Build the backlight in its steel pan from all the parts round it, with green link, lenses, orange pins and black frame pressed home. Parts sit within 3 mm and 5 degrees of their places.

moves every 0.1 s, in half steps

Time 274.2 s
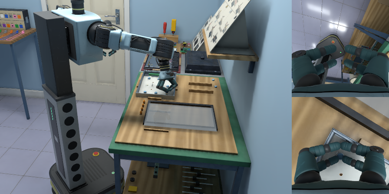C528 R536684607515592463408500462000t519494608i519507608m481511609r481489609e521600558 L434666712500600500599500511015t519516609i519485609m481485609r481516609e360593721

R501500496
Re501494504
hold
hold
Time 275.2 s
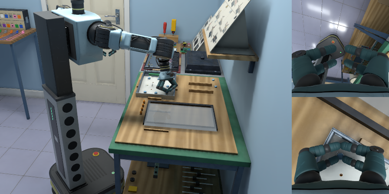C528 R536685608515592463408500462000t519494608i519507608m481511609r481489609e521600559 L434666712500600500599500511015t519516609i519485609m481485609r481516609e360593721

R498510500
R498508498
R498506498
R500504498
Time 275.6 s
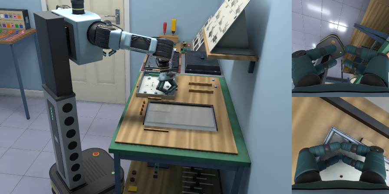C528 R536686608515592463408500462000t519494608i519507608m481511609r481489609e521601560 L434666712500600500599500511015t519516609i519485609m481485609r481516609e360593721

hold
R498502500
R498500500
hold
hold
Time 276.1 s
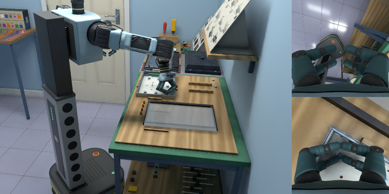C528 R536687608515592463408500462000t519494608i519507608m481511609r481489609e521601560 L434666712500600500599500511015t519516609i519485609m481485609r481516609e360593721

R498508498
R498518498
R498526498
R498528498
